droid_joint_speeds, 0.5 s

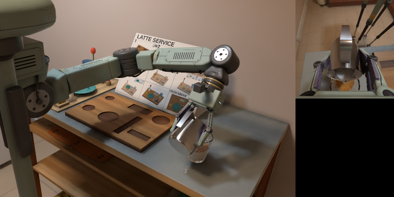R joints 7 95 77 84 48 103 85, 453 -414 120, -60 7 -80, 11 99 0, 73. Torso joints 576. Base. Camera -167 -689 546, 74 51 -43, 59 -81 6

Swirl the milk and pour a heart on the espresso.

[0.01, -0.02, 0.00, -0.03, -0.02, 0.02, 0.01, 0.48, 0.000, 0.000, 0.000, 0.000]
